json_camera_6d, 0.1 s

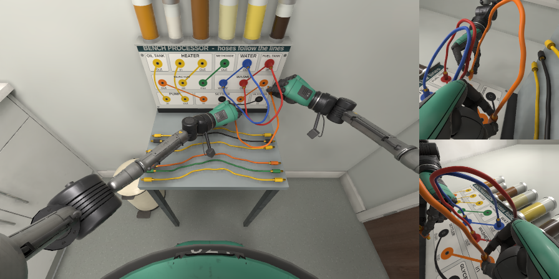R 226 -174 642, -47 -26 84, -71 -45 -54, 1, tips 11 36 124, 16 59 126, 7 45 64, -10 43 56, -22 41 51. L 102 -97 705, 38 -19 90, -82 38 43, 2, tips 13 -34 125, 16 -57 126, 7 -45 63, -10 -43 57, -22 -42 51. Base. Head 0 50. Camera 579, 0 -60 -80
{"right": {"position": [0.226, -0.174, 0.642], "rotation": [-0.525, 0.850, -0.026, -0.709, -0.455, -0.539], "gripper": 0.001, "thumb": [0.011, 0.036, 0.124], "index": [0.016, 0.059, 0.126], "middle": [0.007, 0.045, 0.064], "ring": [-0.010, 0.043, 0.056], "little": [-0.022, 0.041, 0.051]}, "left": {"position": [0.102, -0.097, 0.705], "rotation": [0.426, 0.905, 0.007, -0.820, 0.382, 0.426], "gripper": 0.002, "thumb": [0.013, -0.034, 0.125], "index": [0.016, -0.057, 0.126], "middle": [0.007, -0.045, 0.063], "ring": [-0.010, -0.043, 0.057], "little": [-0.022, -0.042, 0.051]}, "base": [0.000, 0.000, 0.000], "head": [0.002, 0.872]}

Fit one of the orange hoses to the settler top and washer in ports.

{"right": {"position": [0.219, -0.179, 0.646], "rotation": [-0.532, 0.846, -0.031, -0.709, -0.464, -0.531], "gripper": 0.000, "thumb": [0.015, 0.044, 0.121], "index": [0.017, 0.051, 0.124], "middle": [0.007, 0.045, 0.064], "ring": [-0.010, 0.044, 0.056], "little": [-0.021, 0.042, 0.052]}, "left": {"position": [0.117, -0.118, 0.708], "rotation": [0.425, 0.905, 0.004, -0.821, 0.384, 0.422], "gripper": 0.000, "thumb": [0.016, -0.045, 0.122], "index": [0.018, -0.048, 0.123], "middle": [0.006, -0.045, 0.063], "ring": [-0.010, -0.043, 0.057], "little": [-0.021, -0.042, 0.051]}, "base": [0.000, 0.000, 0.000], "head": [0.002, 0.872]}
